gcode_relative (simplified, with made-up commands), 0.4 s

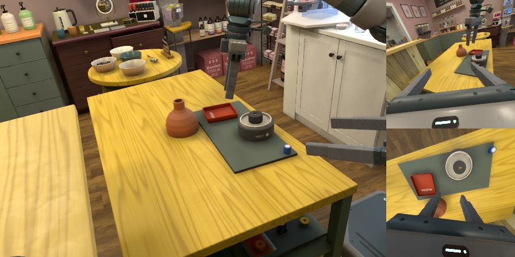R 664 -308 161, 22 -2 -98, 42 91 7, 63. L 649 88 199, 46 -86 -23, -89 -45 -9, 128. Camera 1079 499 568, -28 -82 -51, -91 39 -12

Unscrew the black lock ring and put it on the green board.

T1 G91 G1 X-31.3 Y27.5 Z-14.6 A3.8 B7.2 C-40.4 S62.7
